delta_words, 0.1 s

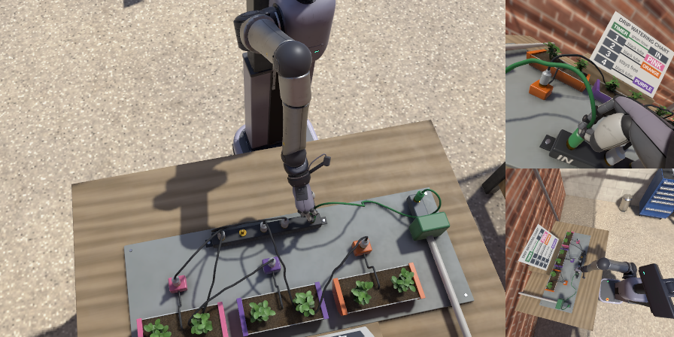R 176 1338 515, 33 94 -10, -4 -10 -99, 0, tips 13 34 102, 19 37 102, 6 50 105, -9 34 53. Base. Camera 2263, 0 90 44, 100 0 0

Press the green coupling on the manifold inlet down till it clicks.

R left 1 down 9 away 1 tipaway 0t502518492i498494498m498486494r500500498
